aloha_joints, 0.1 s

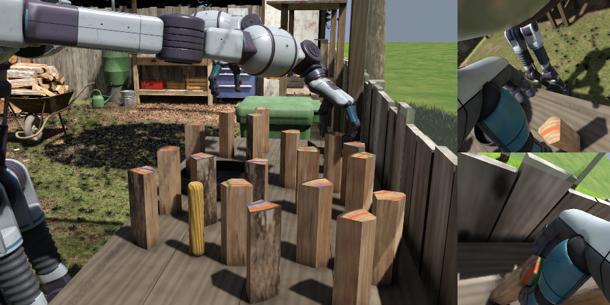R joints 92 -10 -96 31 53 -82 93, 922 96 1030, 0 0 -100, 69 -72 0, 62, tips 21 17 153, 30 98 154, 6 100 155. L joints 87 62 -76 76 114 -114 -122, 597 503 1117, 1 0 -100, 79 61 0, 91, tips 22 -2 153, 30 -113 154, 6 -114 154. Torso joints 560. Base. Camera 563 -1286 1344, 2 97 -26, 100 -2 -1
[1.517, 1.086, -1.325, 1.321, 1.994, -1.988, -2.137, 0.76, 0.022, -0.002, 0.153, 0.030, -0.113, 0.154, 0.006, -0.114, 0.154, 1.609, -0.169, -1.674, 0.543, 0.931, -1.430, 1.621, 0.52, 0.021, 0.017, 0.153, 0.030, 0.098, 0.154, 0.006, 0.100, 0.155, 0.560, 0.000, 0.000, 0.000]

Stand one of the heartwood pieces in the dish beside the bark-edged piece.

[1.516, 1.086, -1.325, 1.320, 1.994, -1.988, -2.138, 0.77, 0.022, -0.002, 0.153, 0.030, -0.113, 0.154, 0.006, -0.114, 0.154, 1.609, -0.169, -1.674, 0.543, 0.930, -1.430, 1.622, 0.45, 0.021, 0.020, 0.153, 0.030, 0.093, 0.154, 0.006, 0.095, 0.155, 0.560, 0.000, 0.000, 0.000]
